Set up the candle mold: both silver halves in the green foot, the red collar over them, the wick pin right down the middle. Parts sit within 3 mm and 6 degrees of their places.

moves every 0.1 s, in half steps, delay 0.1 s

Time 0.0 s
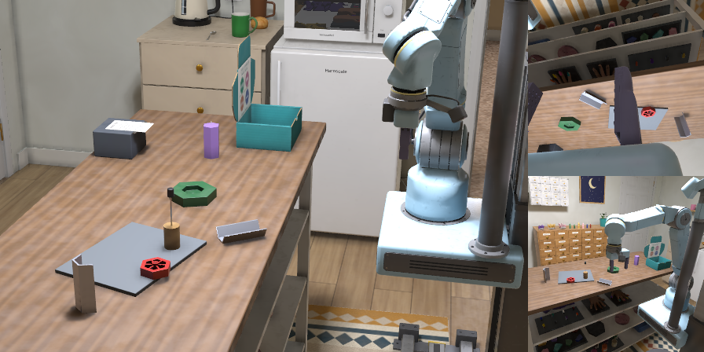C522 R564641618499600500481500402072e594579693

hold
R492508508499498502500
R481520520498494506500
R464532535496490509500
R450546546495486513500
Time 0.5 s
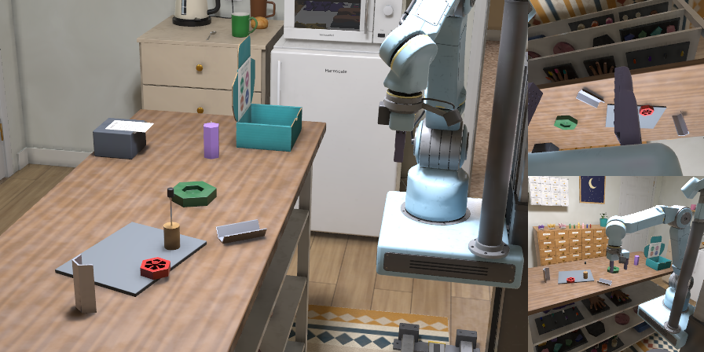C522 R558647623494600498486497401072e594578696

R440554555495484517500
R438556559495482517500
R438558560495482517500
R438558560497482518500
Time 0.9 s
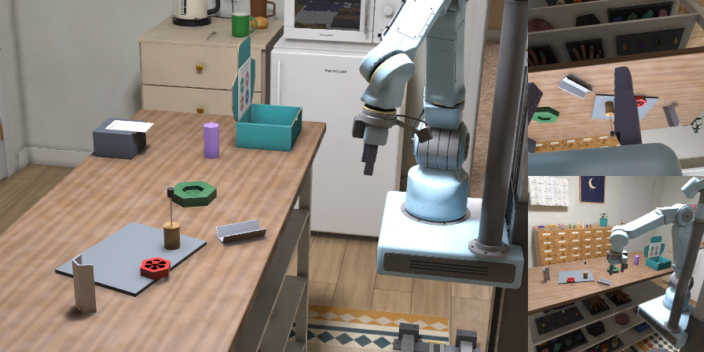C522 R546658634484598492499492400072e593576702

R438556559499482519500
R438556559499484519500
R438556559499484519500
R438556559499484519500
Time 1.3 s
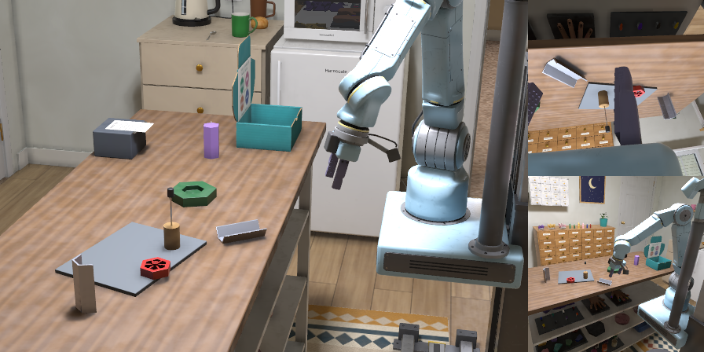C522 R532671646472595488514491401072e590576704

R438556559498484521500
R438556559498484521500
R438556559500484520500
R436556560502484520500
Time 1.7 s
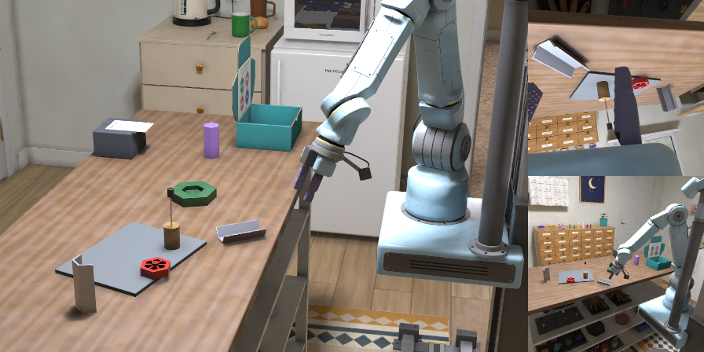C522 R517685661459589482529494405072e584578702

R436556558502484520500
R439554557502486520500
R449546550501488518500
R460534537501490513500
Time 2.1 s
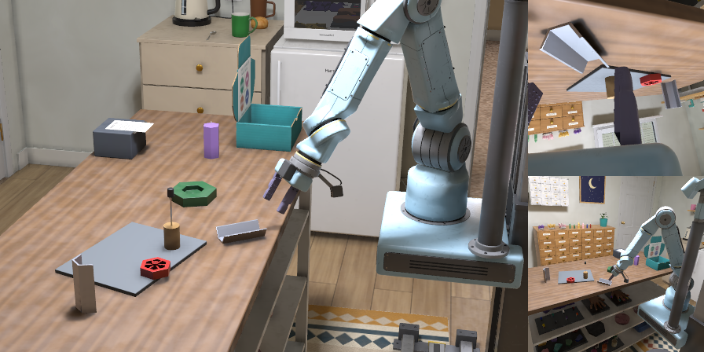C522 R505696672450583477540499408072e573583695

R475520522501496509500
R490508509
hold
hold
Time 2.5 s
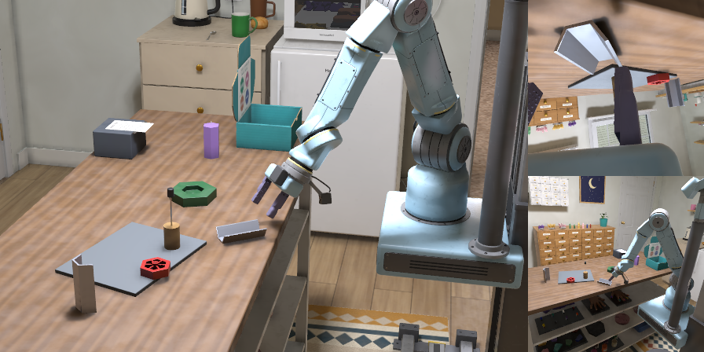C522 R503698674448582477541500409072e570585692

R499502497
R493508495500498500500
R488516493
R484524491
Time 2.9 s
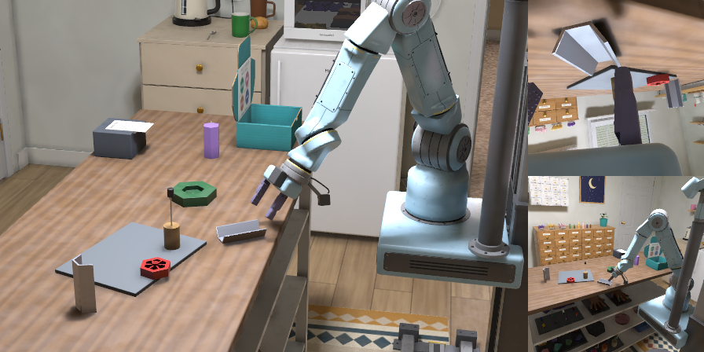C522 R501700672448582476542500409072e568587691

R482528490
R478530491
R479530493
R484524496
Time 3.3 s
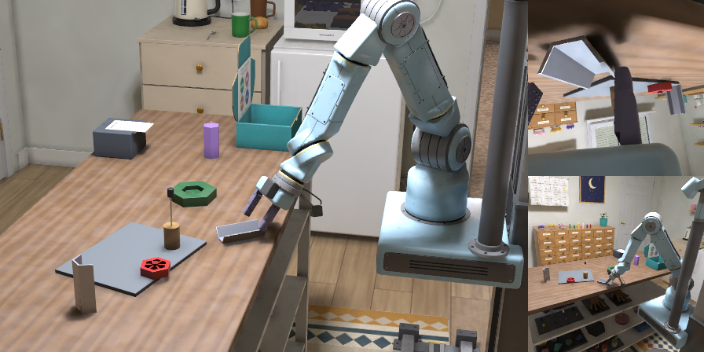C522 R497706671448582476541500409072e562592686

R490514498500498500460
R495506502500498500460
R496502505500500500460
R498500504500500500460
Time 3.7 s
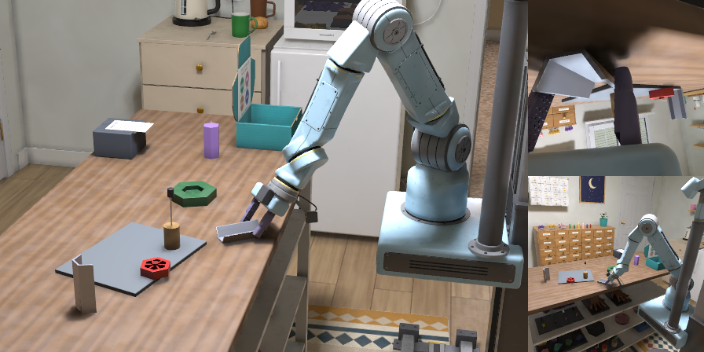C522 R495708671448582476542500409053e559594685

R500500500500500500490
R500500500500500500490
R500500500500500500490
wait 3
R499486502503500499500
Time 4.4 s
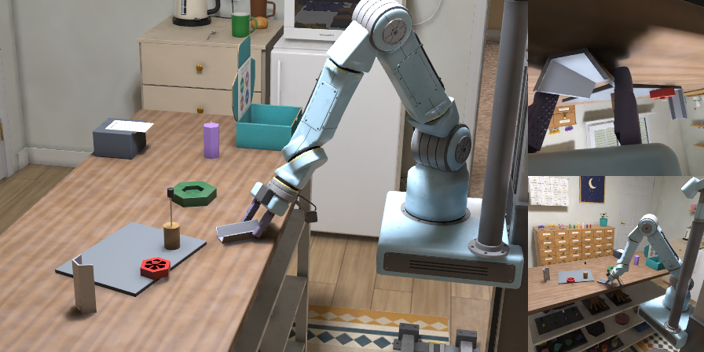C522 R495708671448582476542500409053e559594685

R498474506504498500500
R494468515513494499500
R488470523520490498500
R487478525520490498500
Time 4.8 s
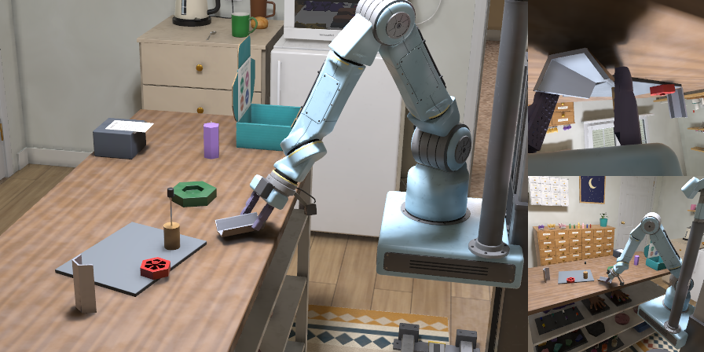C522 R494703673449584480545506411054e562590691

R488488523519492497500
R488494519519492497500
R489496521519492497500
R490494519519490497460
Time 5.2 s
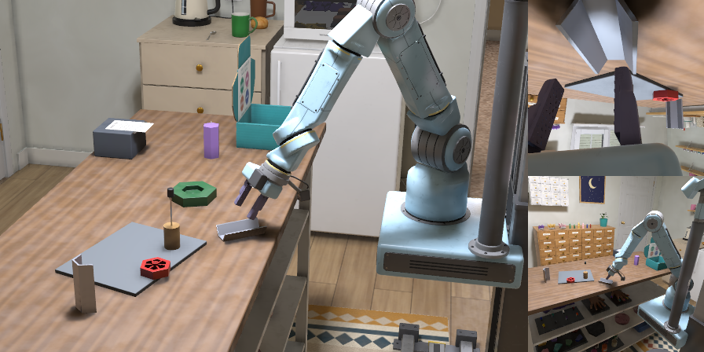C522 R491700678452587490551518416043e561588694

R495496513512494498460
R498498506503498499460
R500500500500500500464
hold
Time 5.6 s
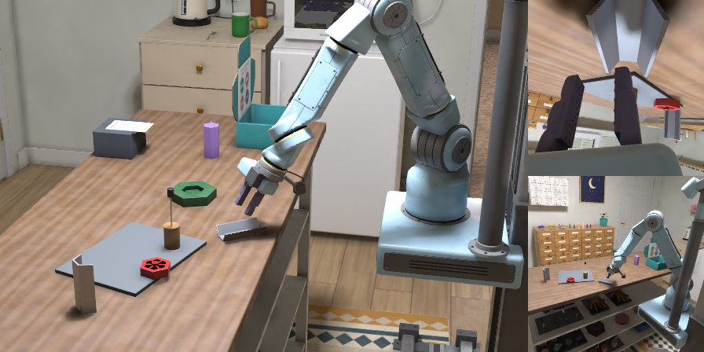C522 R490699681453588494554523419016e561588696

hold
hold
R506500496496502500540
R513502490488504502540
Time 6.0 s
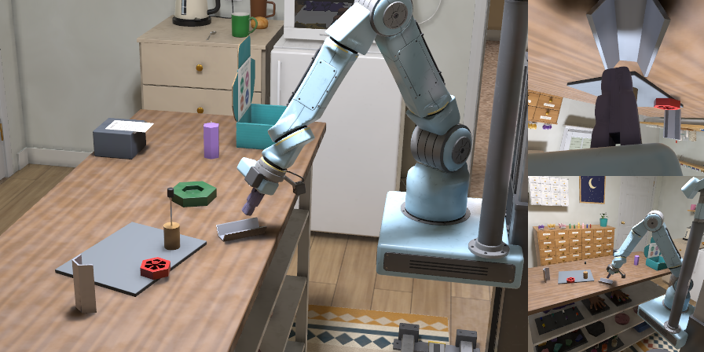C522 R490699680453588493554523419000e561588695

R521504485481508503540
R527504483477510503540
R530504480475510502540
R527504481475510502533
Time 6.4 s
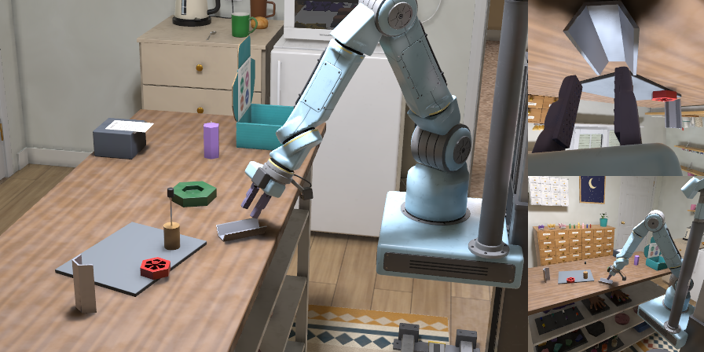C522 R495700677451585484549511413046e564587693

R521504485481508503500
R515502489486504503500
R509502493
hold
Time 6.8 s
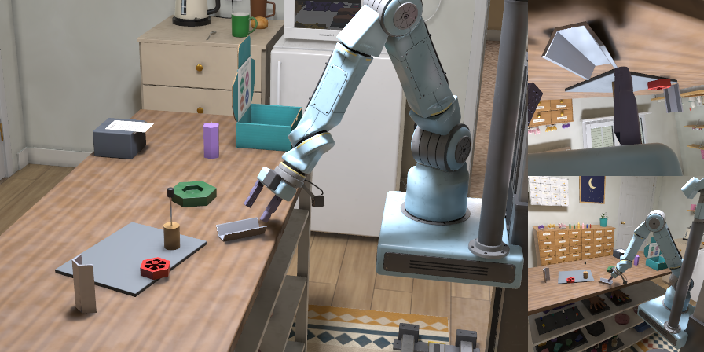C522 R500701674448582475544500410072e565587692

hold
hold
R494510500
R488520497499500497500
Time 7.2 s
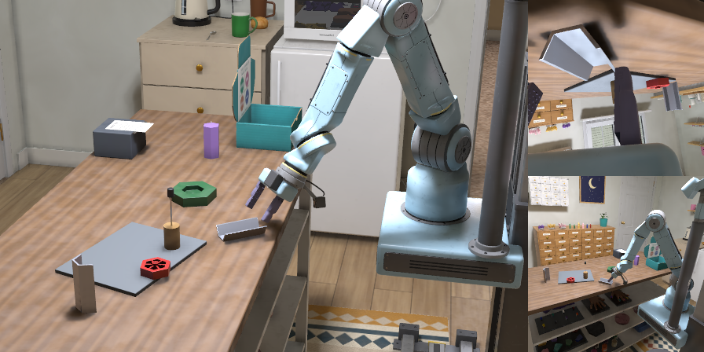C522 R499702674449582475544500410072e564588692

R483528495
R480532496
R483526495
R488518497500500500460
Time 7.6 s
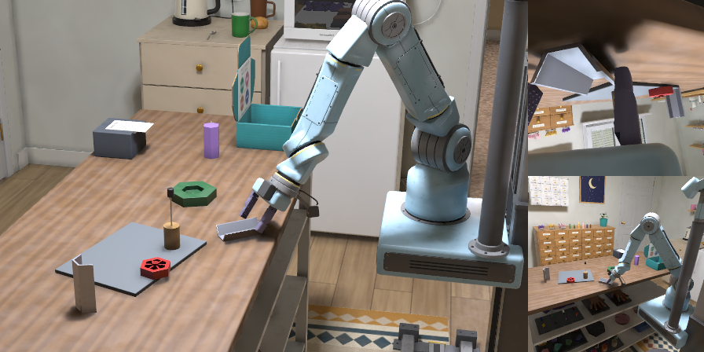C522 R496708673450582474544499410072e558593689

R493508501500500500460
R495502502500502500460
R498498504500502500460
R502500501500500500460
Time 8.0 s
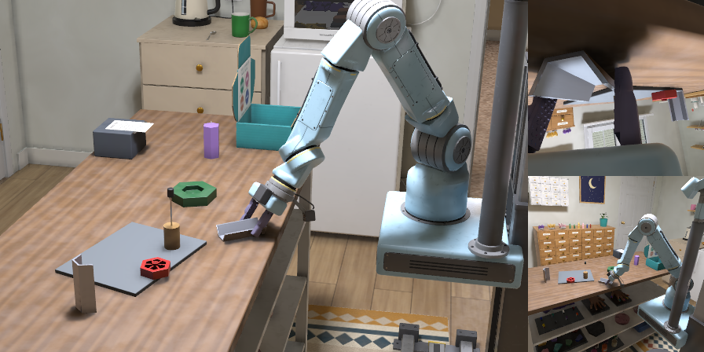C522 R495709673449582475544499410053e557594688

R500500500500500500490
R500500500500500500490
R500500500500500500490
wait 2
R499486502502498501500
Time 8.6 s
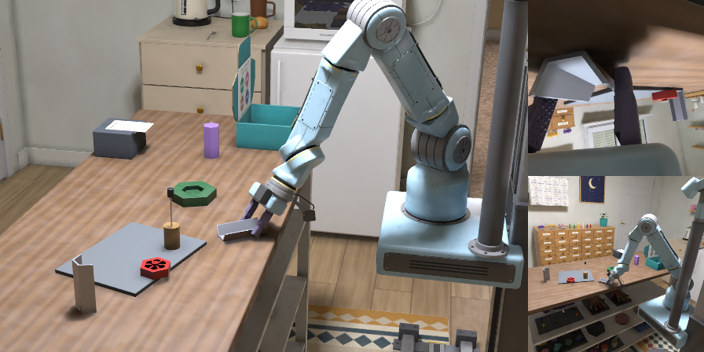C522 R495709673449582475544499410053e557594688

R498474506504496500500
R494468515513494499500
R488470523520492498500
R485478524522490499500
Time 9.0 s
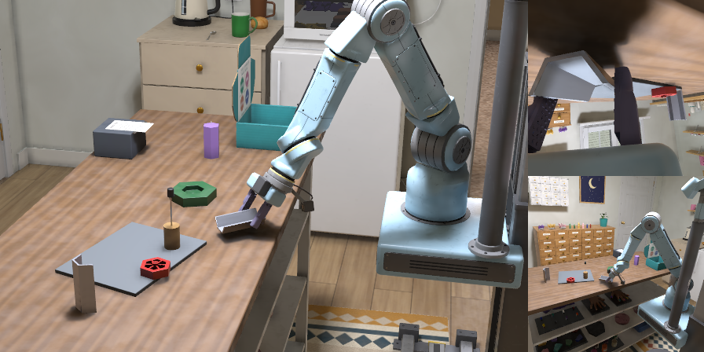C522 R493703676451585480548507412053e560590693

R487488525520490498500
R489494521519492497500
R489494521517492496500
R490494519516492498500
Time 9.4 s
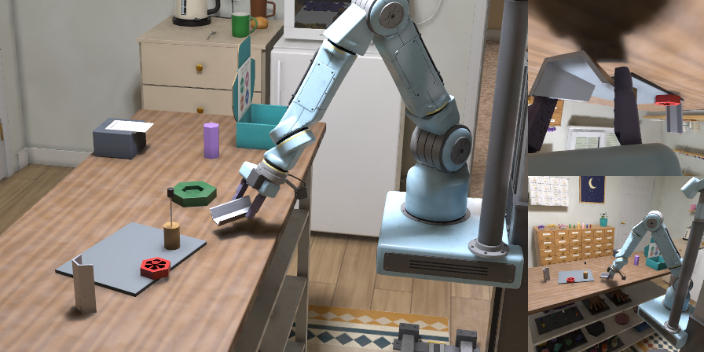C522 R490701681453588489554519418053e559588698

R490492519517492496500
R492492518517492496500
R489492521517490496500
R490494519517490496500
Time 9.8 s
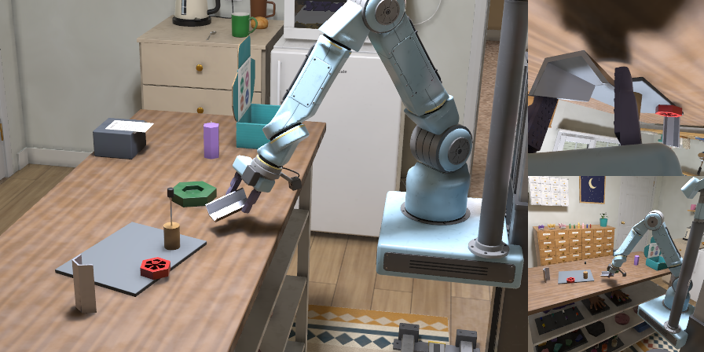C522 R488699685456590498560527425053e557588702

R489494521517492496500
R491494520517492496500
R490492519518490494500
R489492521518492494500
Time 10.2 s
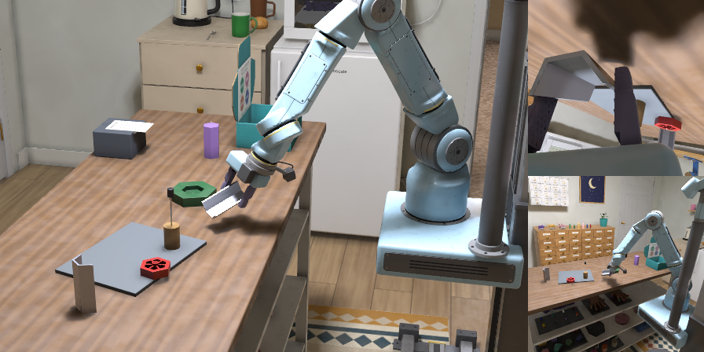C522 R486698690459591507566535433053e555588705

R489492521518492494500
R490492519517490496500
R490492519515490495500
R490492519516492494500
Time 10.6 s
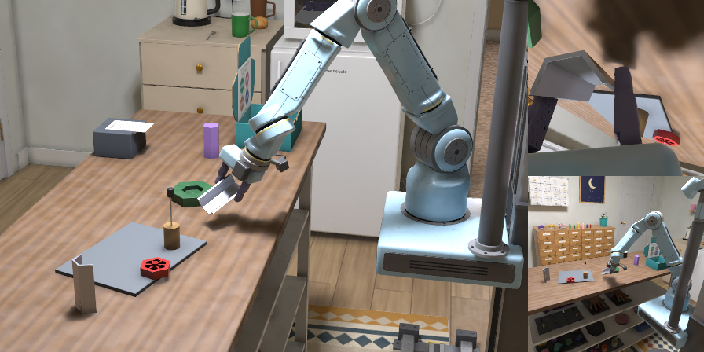C522 R483696694461591516571540443053e554589706

R490492519518492494500
R491494520518490494500
R491492520516492494500
R489492521517492492500
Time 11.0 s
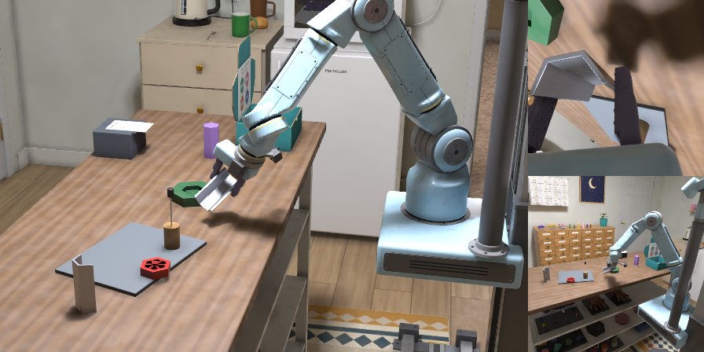C522 R481694699464590525576544453053e552589707

R489492521517492492500
R489492521517492492500
R490492519516490494500
R490492519516490494500
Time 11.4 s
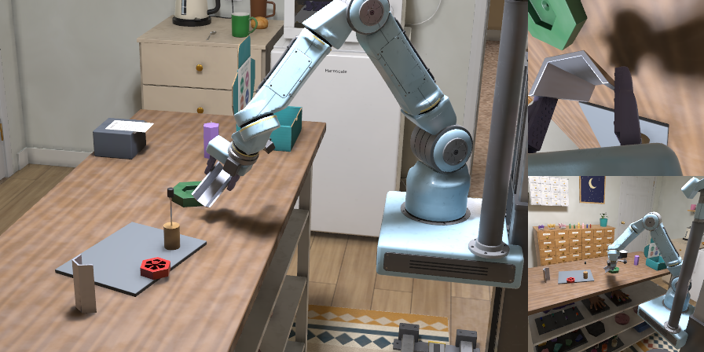C522 R478692703467588534582544464053e550591707

R490492519515492491500
R489492521515492491500
R491492522517492492500
R491490520517492492500
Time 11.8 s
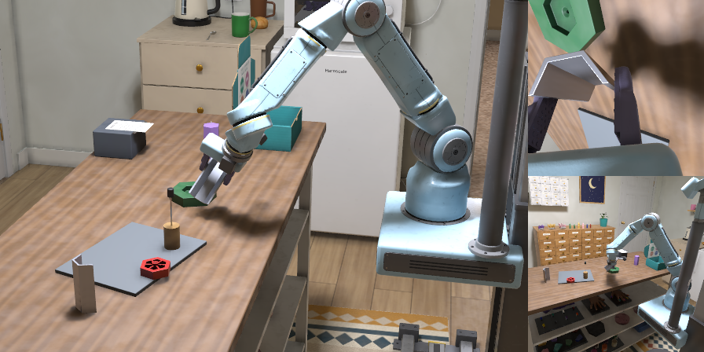C522 R476691708470586542587543474053e548592706

R490490519515492491500
R490492519515492491500
R490492519515492491500
R490492519515492489500
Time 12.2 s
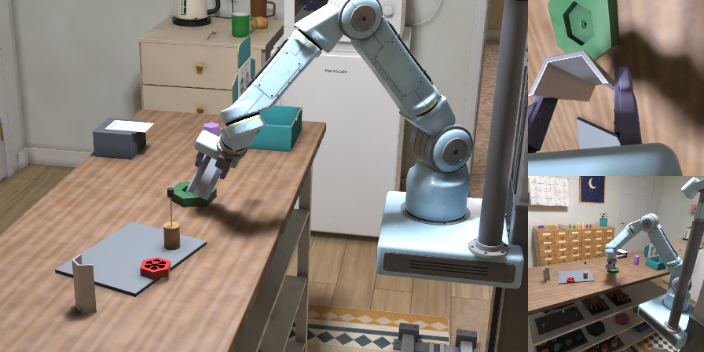C522 R474689712473582550591539484053e546594706

R489490521515492489500
R489492521515492491500
R490492519515492491500
R490492519515494489500
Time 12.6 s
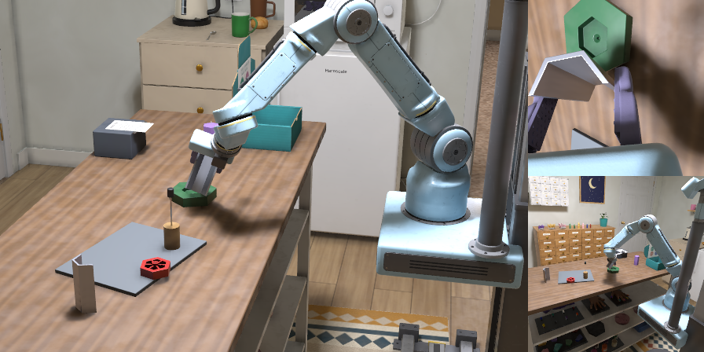C522 R471687717476578558594533494053e544596705

R490490519514494488500
R490490519514492488500
R490492519515492489500
R490492519515494489500
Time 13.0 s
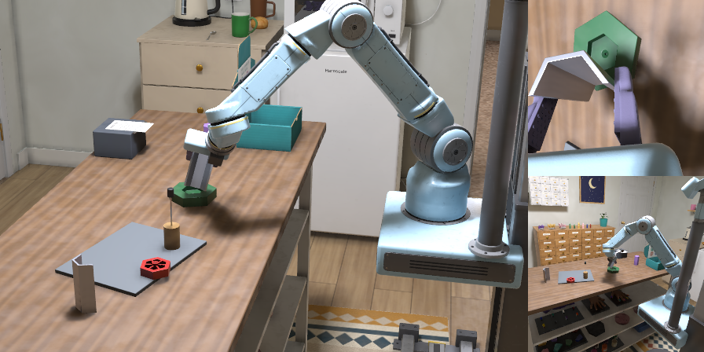C522 R469685721480573565597525502053e542598704

R490492519514494488500
R490490519514492488500
R489490521514492487500
R486488527519492482500
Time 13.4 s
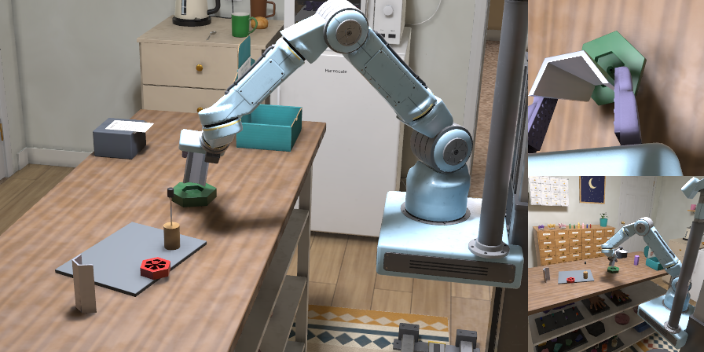C522 R466683727483566573599513511053e539600703

R482486532524492480500
R484488528521492481500
R490490519514494487500
R495494513507496494500
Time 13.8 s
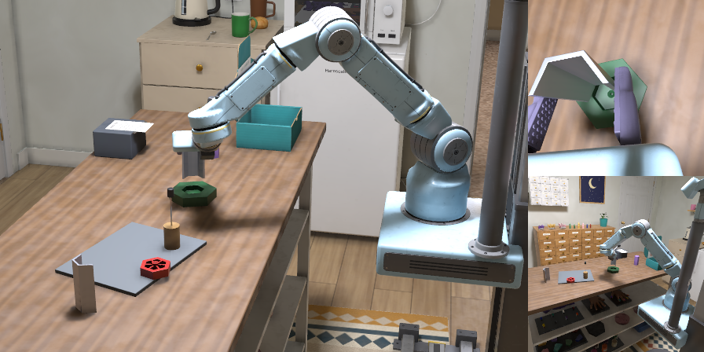C522 R463681732487558580599500516053e536604701

hold
R500500500500500500500
hold
R500502500
R500514500502500501500
R498528499
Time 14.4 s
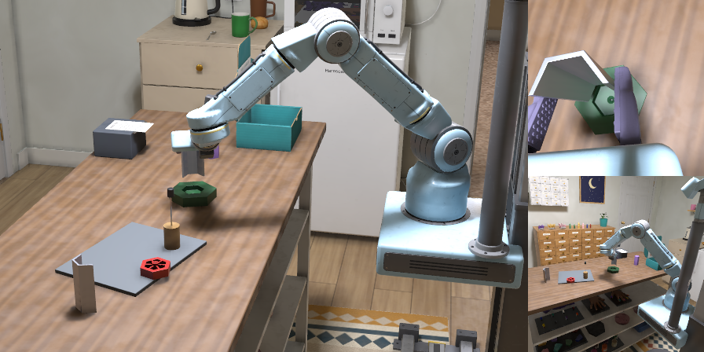C522 R463681732487557581599499517053e535605701

R498532499502500501500
R499528502501500503500
R500522500
R500516500
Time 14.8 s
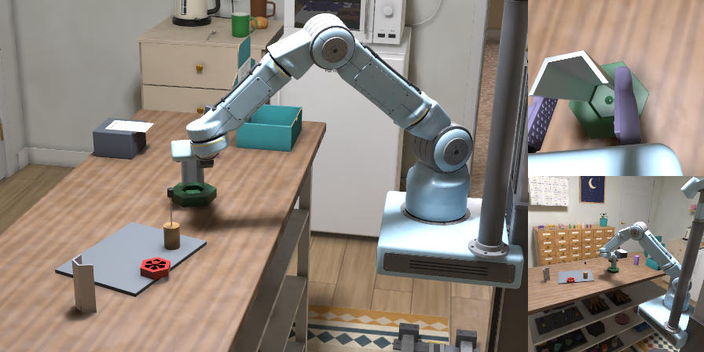C522 R463687732486556582599500517053e532608700

R500514500
R500516500
R500514500
R500510500
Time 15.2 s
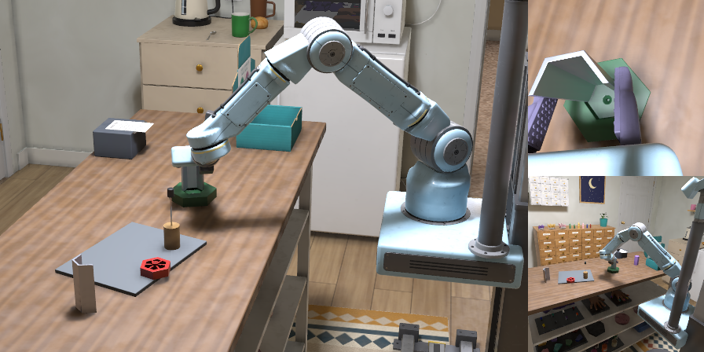C522 R463691732486556582599500517053e531610699

hold
hold
hold
R500500500500500500516
hold
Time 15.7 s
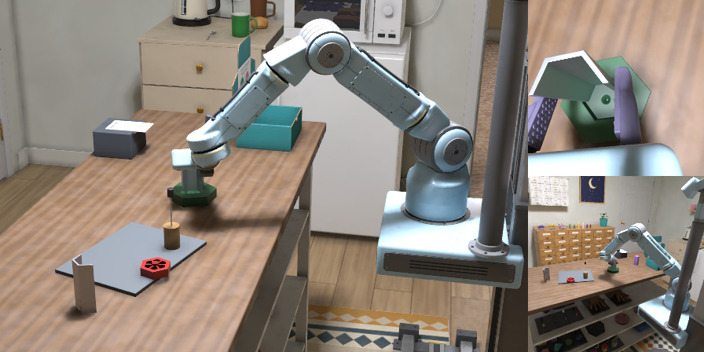C522 R463692732486556581599500517053e531610699

hold
hold
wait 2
R501498498
R503496497
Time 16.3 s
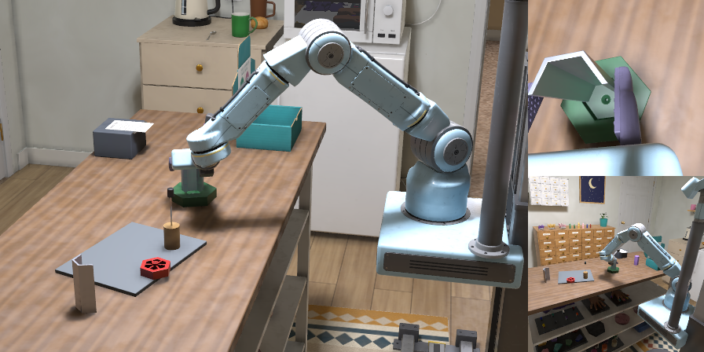C522 R463692732486556581599500517069e531610699

R508484492
R511468485
R508458482497502501500
R504456480494504504500
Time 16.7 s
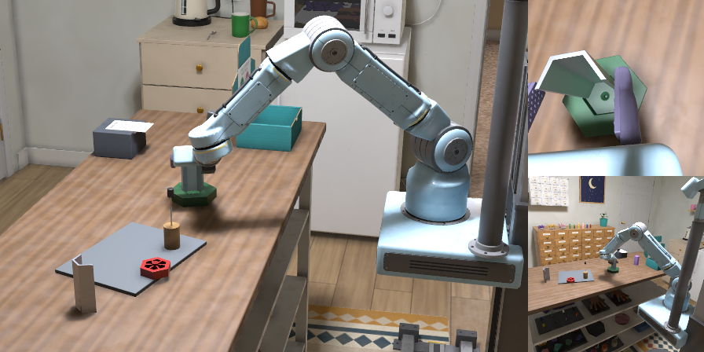C522 R465686729486557581599500516069e535606699

R498462484489508511500
R495472487484514517500
R491478492481518520500
R492480494479520519500
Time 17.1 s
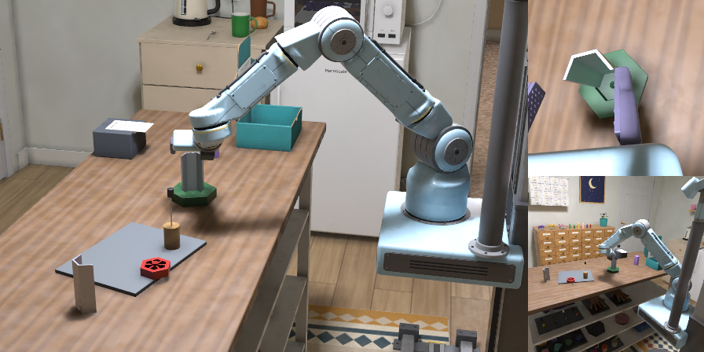C522 R464679727487563576599511508069e538602701

R492480494479520519500
R492482494480520517500
R492482494480522517500
R492480494480522517500
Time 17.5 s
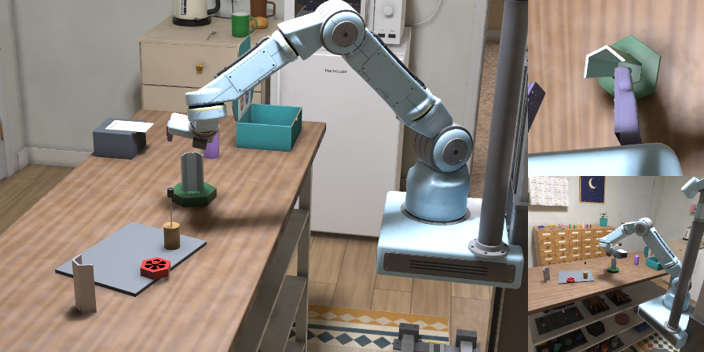C522 R462675725489573567597524490069e539600706

R492480492480522516500
R492480492480524516500
R492482492480524516500
R492480494481524514500
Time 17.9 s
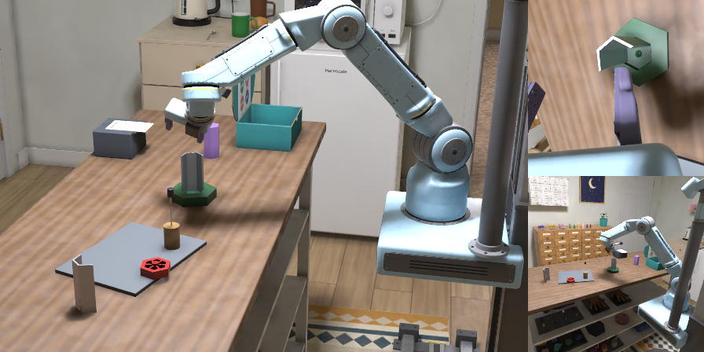C522 R460671724490581557589533469069e540598709

R492480494479524513500
R492480492479526513500
R493482495483524510500
R493486495486518507500
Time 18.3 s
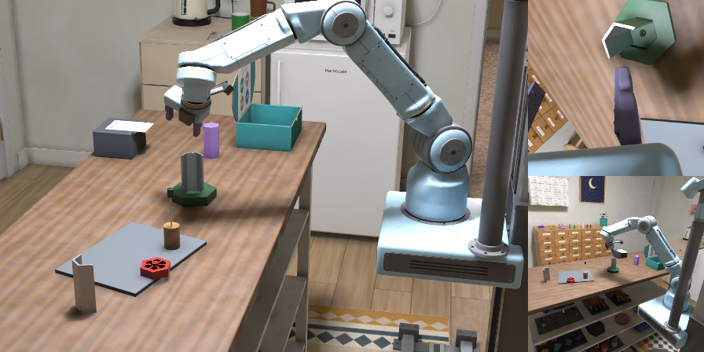C522 R459666722492588546578534448069e540597712

R495492496491510505500
hold
R500498500500502500500
R500500500
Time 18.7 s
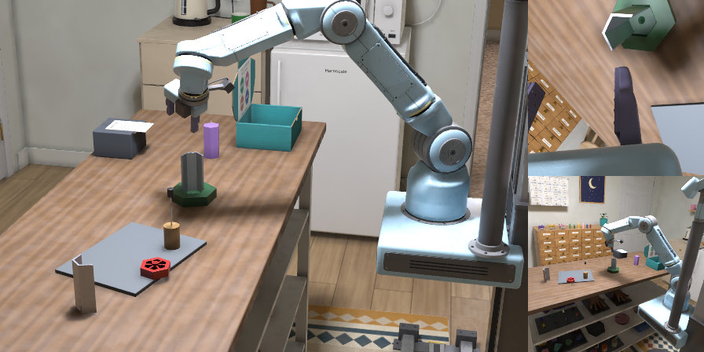C522 R458665722492590542574534441069e540597713

hold
B500502500
B500509500
B500519500
